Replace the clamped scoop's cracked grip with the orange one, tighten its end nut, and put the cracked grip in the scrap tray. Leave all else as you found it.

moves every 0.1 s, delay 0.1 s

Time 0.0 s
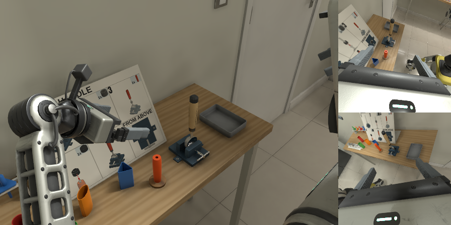C537 R607600435422561515527512595110e684630414 L478604377553556564577500436110e469619290

hold
B505500494
B519500480
L500501502 B534499464
R499501503 B543498455
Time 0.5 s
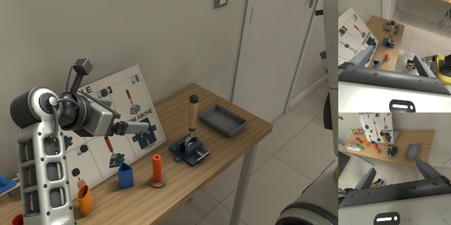C537 R609600438422560518531512594110e684630414 L478604385555555562574501433110e467619295

R500501502 B542498456
B531499467
B514500485
R500499498 L500498497
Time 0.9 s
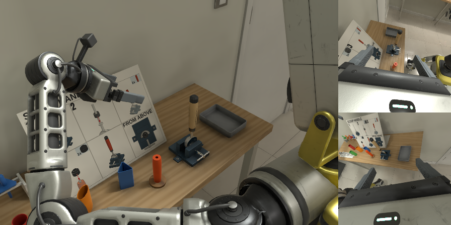C537 R612601449425561526542512590110e684630416 L475605411562556555566500425110e454619324

hold
hold
hold
hold
